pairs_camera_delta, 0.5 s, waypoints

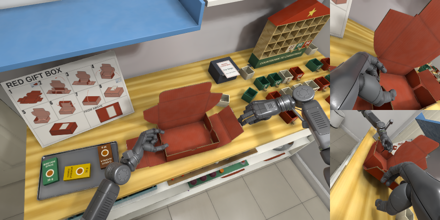R 350 53 837, -40 48 78, -90 -3 -44, 40, tips 15 19 124, 24 74 126, 6 74 125, -10 40 66, -22 39 60. L -7 119 799, 93 -5 37, 26 79 -55, 28, tips 18 -17 124, 16 -77 125, 6 -43 73, -9 -41 65, -21 -39 58. Base. Camera 795, 2 -56 -83

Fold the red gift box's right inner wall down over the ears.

R: position x=-76 y=+14 z=-17 rotation rx=-2.5 ry=-8.1 rz=+5.5 grip=-2 thumb thumb_x=+0 thumb_y=+2 thumb_z=+0 index index_x=+0 index_y=+0 index_z=+0 middle middle_x=+0 middle_y=+0 middle_z=+0 ring ring_x=+0 ring_y=+0 ring_z=+0 little little_x=+1 little_y=+0 little_z=-1 | L: position x=+0 y=+4 z=+4 rotation rx=-0.6 ry=+0.0 rz=+0.2 grip=+2 thumb thumb_x=-3 thumb_y=+1 thumb_z=+0 index index_x=-1 index_y=+0 index_z=+0 middle middle_x=+0 middle_y=+0 middle_z=+0 ring ring_x=+0 ring_y=+0 ring_z=+0 little little_x=+0 little_y=+0 little_z=-1 | base forward=+0 left=+0 turn_left=+0.0
